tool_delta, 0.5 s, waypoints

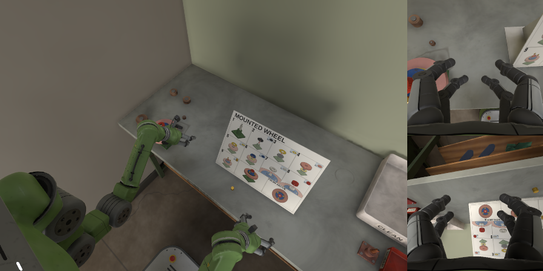R 122 896 174, 46 83 32, -62 5 78, 90, tips 19 -53 146, 18 53 146, -18 53 147, -18 -53 147. L -161 867 601, 42 79 45, 73 0 -69, 73, tips 18 44 146, 18 -45 147, -18 -21 147, -18 21 147. Base. Camera 1017, -7 82 57, 100 8 0

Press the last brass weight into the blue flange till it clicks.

R500500500t500500500i500501500m500500500r500501500 L485684541493500508499t500500500i500500500m500499501r500501500 B500500500
